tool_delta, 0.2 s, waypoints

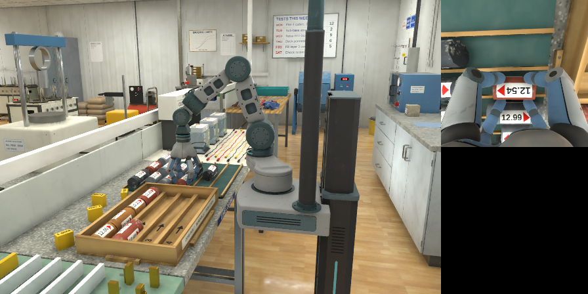R -155 488 1449, 0 100 1, -87 0 -49, 57, tips 0 -37 156, 38 0 156, 0 39 157, -39 0 156. Base. Camera 537, 0 24 97, 100 1 0

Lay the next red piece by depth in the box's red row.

R500500497500500500483t500526489i462500481m500460480r539500481 B500500500
